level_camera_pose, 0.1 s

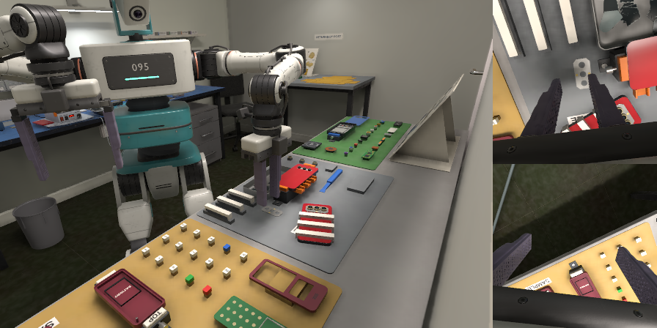R -342 226 535, 0 100 0, 96 0 29, 128. L 37 365 627, 0 100 0, 66 0 75, 40. Camera 417, -2 40 92, 100 5 0
R415557384500600500596500529128 L509591407500600500566500575040

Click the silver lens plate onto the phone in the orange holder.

L511591409500600500566500575006
